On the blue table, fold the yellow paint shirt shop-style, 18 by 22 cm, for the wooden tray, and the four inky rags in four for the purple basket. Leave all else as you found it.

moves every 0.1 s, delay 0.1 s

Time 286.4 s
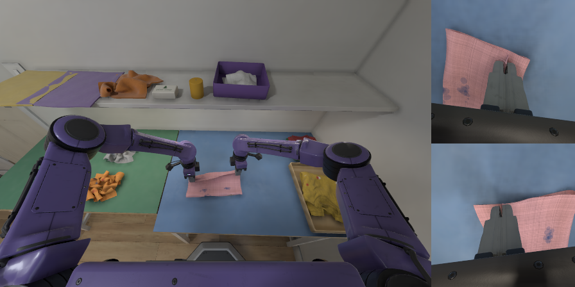C551 R532675344502599486512486402002e589584303 L472675334501599486489514598003e423563304 E500550

hold
hold
hold
R500500500500500500534 L500501500500500500533
hold
hold
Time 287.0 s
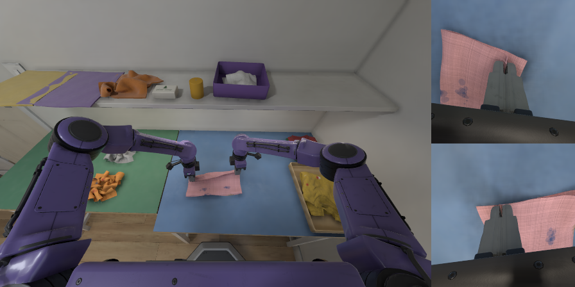C551 R532676344502599486512486402022e588584303 L472676334501599486489514598023e423564305 E500550

hold
hold
R500500500 L500499501
R500500501 L500499503
R500500503 L500499505
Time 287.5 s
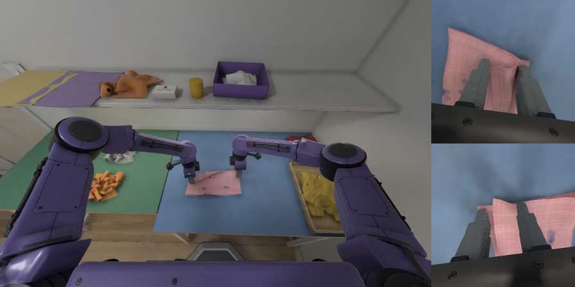C551 R532676344502599486512486402036e588584303 L472676334501599486489514598036e423564305 E500550

R500500506 L500500508
R500500508 L500500512
R500500510 L499500515
R499499512 L499499517
R499497513 L499497517
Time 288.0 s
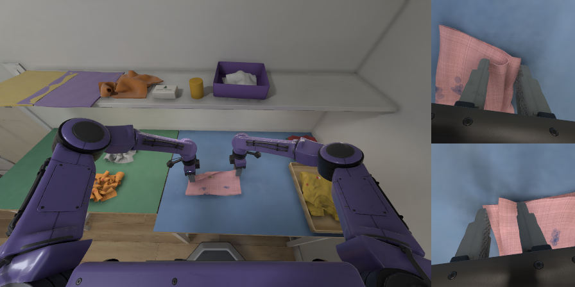C551 R532676347502599486512486402036e586585304 L471676338501599486489514598036e424566305 E500550

R499493512 L499493517
R499488511 L499488516e500502500
R500480509 L499480513
R500474506 L500474508
R500478503 L500478505
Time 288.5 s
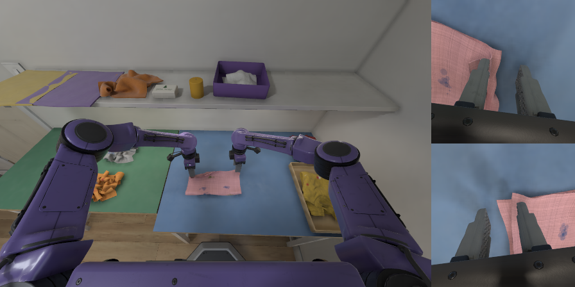C551 R531670351502599486512486402036e585582305 L471670345501599486489514598036e424564305 E500550

hold
L500495500
hold
hold
hold
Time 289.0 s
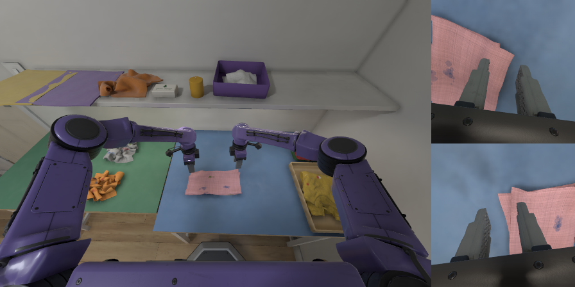C551 R531666352502599486512486402036e586580305 L471666346501599486489514598036e423562304 E500550

hold
hold
R497499502500497500496 L502500495501496500496
R494498504501493501500 L505499489502492500500
R490498505502487502500e496505500 L509498482503487500500
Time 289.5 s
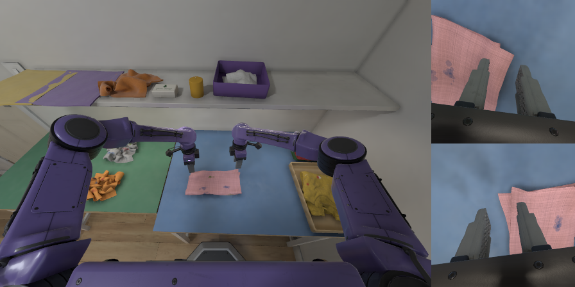C551 R530666352502599486514486402032e585580305 L472666344501599487486513598032e423561304 E500550

R487497506503483503500 L513497476504483500500
R485497506503480503500 L515497473504480500500
R484498506503480503500 L515498472504479500500e508478496
R484498506503479503500 L514499474504479500500e511479496
R484499505503479504500 L515499475504479500500e515479496
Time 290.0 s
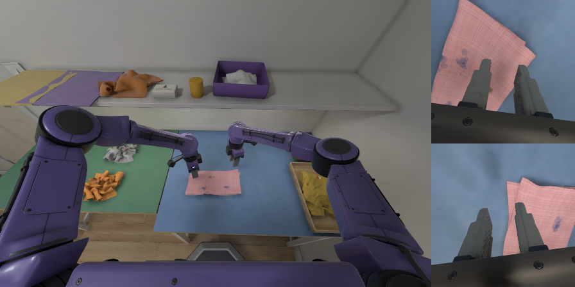C551 R525665355501599490537490408032e581582306 L477665336504600493463508593032e426553303 E500550

R483499504504479504500 L515499477504479500500e520479496
R484499503504479504500 L515498479504479501500e524477495
R484499503504479503500 L515499482504478501500e528479495
R484500502503480503500 L514499484504478501500e531480494
R483500502502480503500 L514500487504478500500e532483494
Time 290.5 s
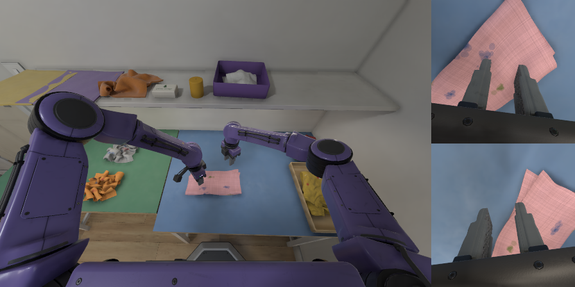C551 R519665356499600494563496422032e579584306 L483665327504600500437502578032e436544301 E500550

R484501501502479503500 L514501490503479500500
R485501499501479502500 L515502491502479500500
R485502497501478501500 L515503492501479500500
R484504495500478501500 L515504492501478500500
R484505493500478500500e489508500 L515505492501478500500
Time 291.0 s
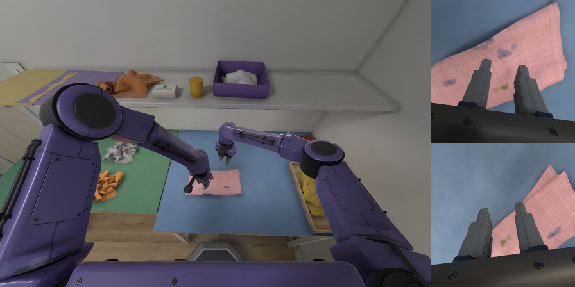C551 R513665356497600495583500444032e575586307 L489665323503600505417500556032e449540299 E500550

R484507490500478500500 L515506493501478499500
R485508488500479500500 L515508494501479499500
R485510486499479500500 L515509495500479499500
R484510485499478500500 L515510495500478500500
R484511483499478500500 L515511496500478500500e522508497
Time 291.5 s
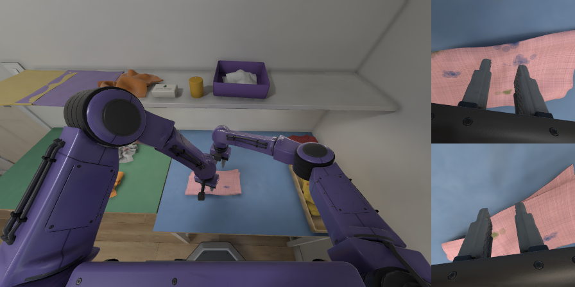C551 R506668352499600494596499471032e570589307 L495668321502600506404500529032e460540296 E500550

R484511482500479501500 L514512496501479500500e518510499
R487510484500482501500 L512510497501482500500e512510501
R490508488500486500500 L509508498501486500500
L506505499
R497503496500496500500
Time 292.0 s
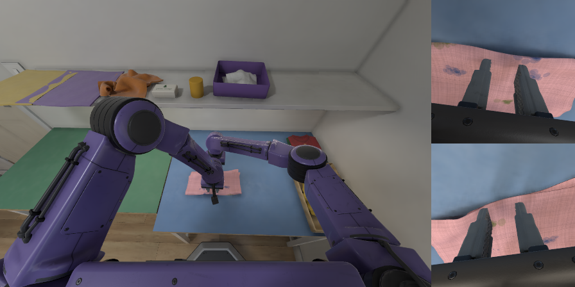C551 R501672346500600493600500496032e568591306 L500673319500600507400499503032e466543296 E500550

hold
hold
hold
R500504499 L500504500
R500509498e499508498 L499509501499501499500e495509506
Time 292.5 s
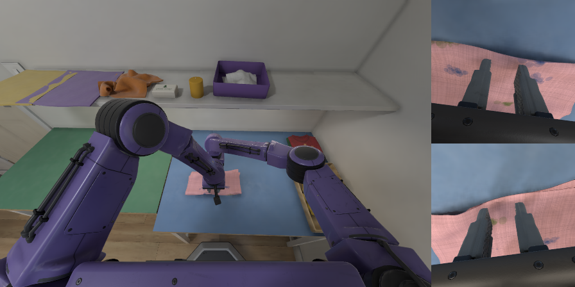C551 R501673345500600493600500498032e568591306 L500673319500600507400500501032e467544296 E500550

R500513497499501500500 L499513501e493513509
R500514497 L499513502499502499500e492514509
R500510498 L500510501e496510506
R500506499 Le498506503
L500502500
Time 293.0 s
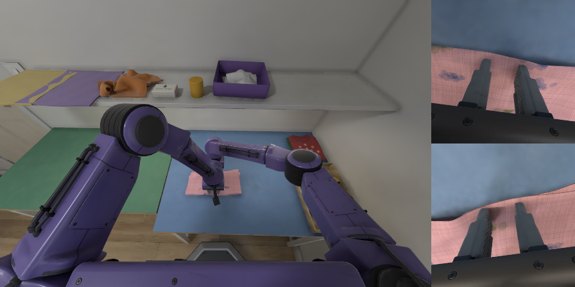C551 R501677344500600492600500498032e567594305 L500678320501600506400500503032e465548299 E500550

hold
hold
hold
R500500500500500500490 L500500500500500500490
R500502500500500500490 L500500500500500500490
R500504500500500500490 L500501500500500500490
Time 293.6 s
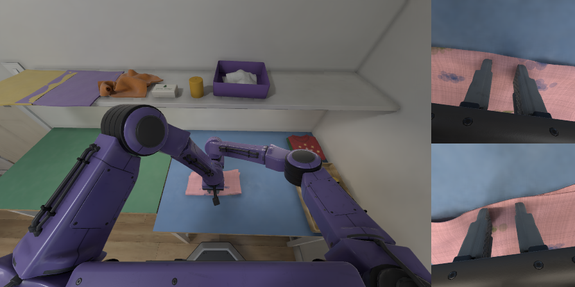C551 R501677344500600492600500498022e567594305 L500678320501600506400501503022e465548299 E500550

R500506499500500500490 L500502500500500500490
R500507499500500500490 L500502500500500500494
R500508499500500500494 L500501501500500500494
R500507499500500500494 L500502501
hold
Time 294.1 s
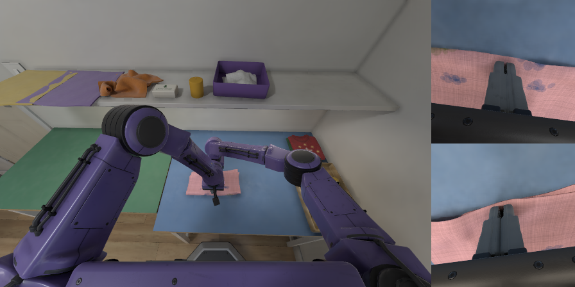C550 R500678345500600494600500497004e567594306 L500678320501600507400500503002e465549300 E500550

R501506499
hold
hold
hold
R501505499
hold
L500503501
R500506499 L500502501
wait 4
R500505499
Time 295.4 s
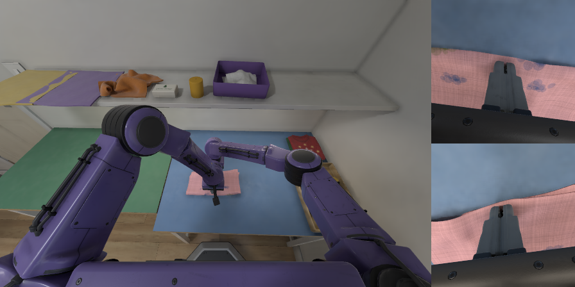C550 R500678345500600494600500497003e567594306 L500678320501600506400500503002e465549299 E500550

L500503501
hold
L500502501
R501506499499500500495
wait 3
R501505499
L500503501
hold
L500502501
R501506500
hold
hold
L500503501
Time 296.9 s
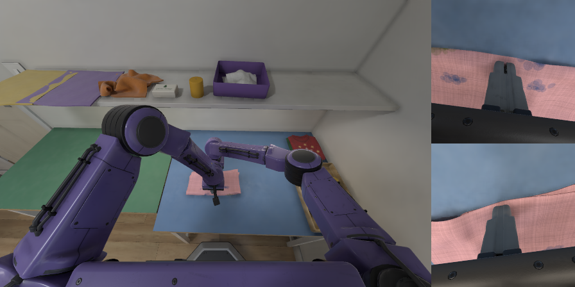C550 R500678345500600494600500497000e567594306 L500678320501600506400500503002e465549300 E500550

hold
R501505499
L500502501
R501506499
hold
L500503501
hold
L500502501
hold
hold
L500503501
hold
R501505500 L500502501
hold
R501506499
hold
L500503501
hold
R501505499
L500502501
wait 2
R501501500499500500540 L500498501500500500540
R502497501499501499540 L500494500499499501540e491497502
R502495502501501499540 L500491499498499501527e485499505
